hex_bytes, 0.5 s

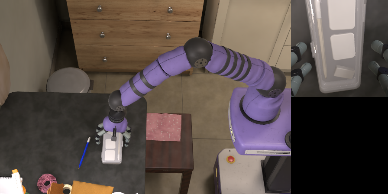R -119 1491 857, -14 99 -5, -99 -14 2, 96, tips 18 -57 147, 18 56 147, -18 56 147, -18 -56 147. Camera 1521, 1 81 58, 100 -1 0

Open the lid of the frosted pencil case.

7FE7FD82D800800800395800800800800800800800800800800800800
